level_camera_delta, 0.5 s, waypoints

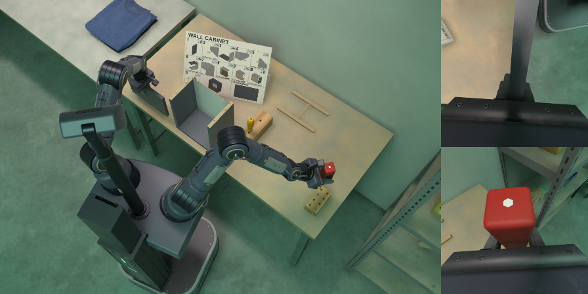R 362 1675 706, 76 63 15, 20 -1 -98, 42. L -426 1784 1201, 0 100 1, -64 1 -77, 16. Base. Camera 1924, -4 89 45, 100 4 0

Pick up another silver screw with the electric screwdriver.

R499519500500500500490 L500499500500500500484 B500500500
